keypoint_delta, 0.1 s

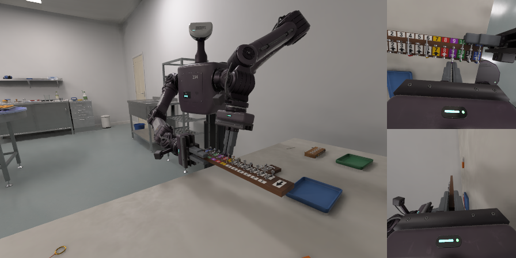R 27 211 510, 58 0 -81, 4 100 2, 12. L 104 192 522, -18 97 -14, -60 0 80, 2. Camera 295, 0 23 97, 100 2 0

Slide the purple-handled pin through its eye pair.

R500500500500511500499488500 L502500502498500504503500496
